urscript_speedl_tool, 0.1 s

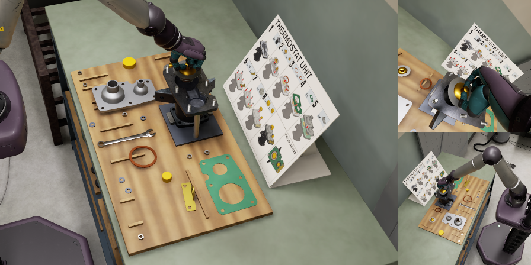R 24 1094 1196, 0 100 0, 94 0 35, 3, tips 17 34 106, 18 58 108, 6 45 62, -10 43 56, -22 42 51. Base. Camera 2104, 4 75 66, 100 -5 0

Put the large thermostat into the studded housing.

speedl(in_tool([0.004, -0.001, 0.049, -0.02, -0.05, 0.00]), a=5)
rq_move(255)
set_thumb([0.000, 0.000, 0.000])
set_index([0.000, 0.000, 0.000])
set_middle([0.000, 0.000, 0.000])
set_ring([0.000, 0.000, 0.000])
set_little([0.000, 0.000, 0.000])
set_base([0.000, 0.000, 0.00])
